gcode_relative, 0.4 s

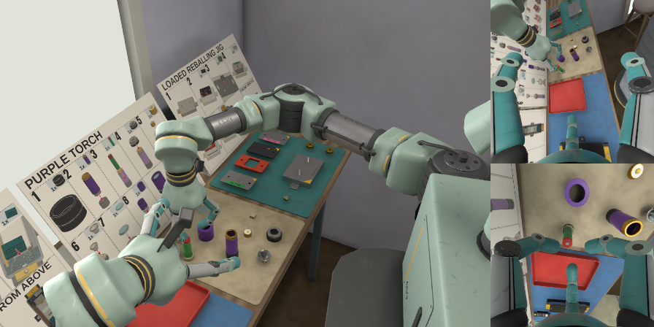R 544 -195 93, -1 0 -100, -86 51 1, 39, tips 0 -28 133, 24 14 132, -24 14 132. L 450 22 282, -3 -80 -60, -100 0 5, 142, tips 0 82 147, 71 -41 147, -71 -41 147. Camera 233 420 794, 22 -76 -61, -96 -27 -1

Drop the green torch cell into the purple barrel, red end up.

T1 G91 G1 X1.7 Y0.5 Z-1.6 A-0.1 B-0.3 C1.7 S39.1
